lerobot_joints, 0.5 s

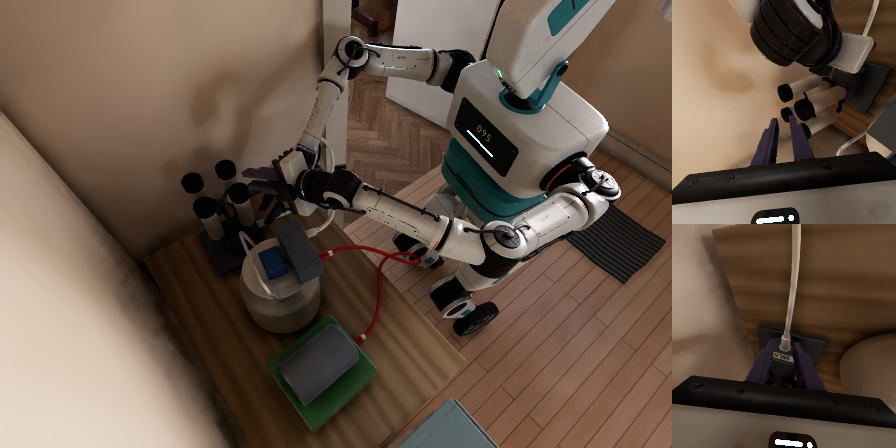R joints 105 21 -124 73 -96 61 -127, 662 -210 84, 41 -20 -89, 0 97 -22, 34. L joints 100 11 -88 61 106 -33 70, 688 -133 336, 51 -75 -42, -8 44 -89, 20. Torso joints 268. Base. Camera 775 473 1023, -25 -50 -83, -90 44 1
{"right_j1.pos": 105.2, "right_j2.pos": 20.8, "right_j3.pos": -124.5, "right_j4.pos": 72.8, "right_j5.pos": -95.7, "right_j6.pos": 61.1, "right_j7.pos": -126.7, "right_grip.pos": 27, "left_j1.pos": 99.5, "left_j2.pos": 10.5, "left_j3.pos": -88.3, "left_j4.pos": 60.6, "left_j5.pos": 105.5, "left_j6.pos": -32.9, "left_j7.pos": 69.8, "left_grip.pos": 16, "t1.pos": 267.6, "forward.pos": 0.0, "left.pos": 0.0, "turn_left.pos": 0.0}

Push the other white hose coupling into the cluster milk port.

{"right_j1.pos": 103.2, "right_j2.pos": 22.9, "right_j3.pos": -129.1, "right_j4.pos": 92.6, "right_j5.pos": -134.4, "right_j6.pos": 66.5, "right_j7.pos": -79.9, "right_grip.pos": 27, "left_j1.pos": 112.0, "left_j2.pos": 31.0, "left_j3.pos": -97.6, "left_j4.pos": 96.5, "left_j5.pos": 93.0, "left_j6.pos": -28.0, "left_j7.pos": 97.8, "left_grip.pos": 42, "t1.pos": 268.1, "forward.pos": 0.2, "left.pos": 0.0, "turn_left.pos": 0.0}
